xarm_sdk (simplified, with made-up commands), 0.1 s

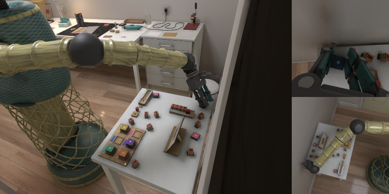R 984 144 805, 52 -23 -82, -39 -92 1, 31. Base. Camera 991 -582 1427, -33 70 -64, 93 35 -10
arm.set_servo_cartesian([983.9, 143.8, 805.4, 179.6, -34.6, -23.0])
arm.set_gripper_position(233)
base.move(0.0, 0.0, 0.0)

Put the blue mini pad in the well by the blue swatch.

arm.set_servo_cartesian([984.0, 143.8, 808.7, 179.6, -34.7, -22.8])
arm.set_gripper_position(144)
base.move(0.2, 0.0, 0.0)
